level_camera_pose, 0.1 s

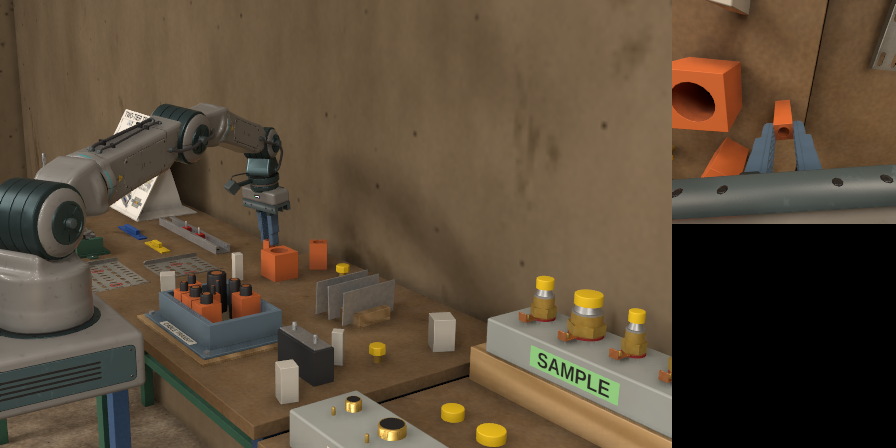R -147 565 1999, 8 99 7, -71 0 71, 19. Base. Camera 629, 0 26 97, 100 -1 0
R463641750508599507429500571019 B500500500

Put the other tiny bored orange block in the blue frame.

R463636748508599508429500571000
